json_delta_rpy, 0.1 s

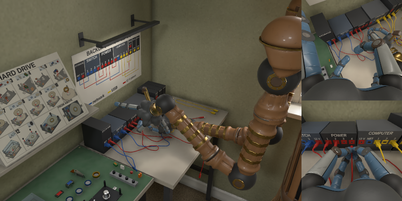R 772 -77 53, 98 -1 -21, -15 -70 -69, 0, tips 0 -10 179, 10 1 179, 0 10 180, -10 0 179. L 665 145 223, 65 -36 -67, 8 -84 53, 25, tips 0 22 163, 144 0 159, -1 -22 163, -146 0 158. Base. Camera -12 1165 1011, 45 -74 -49, -85 -52 0

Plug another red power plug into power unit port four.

{}
